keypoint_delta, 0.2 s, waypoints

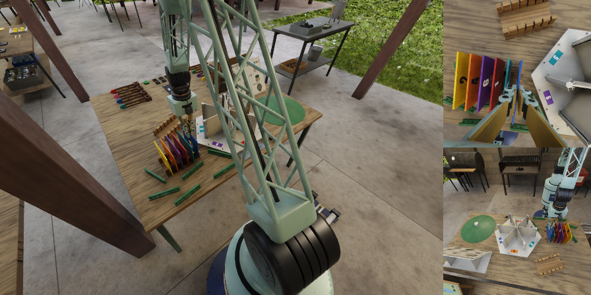R -186 668 709, 0 100 0, 79 0 61, 4. Base. Camera 848, 0 74 67, 100 0 0

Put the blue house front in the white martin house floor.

R496403507505500500496500497
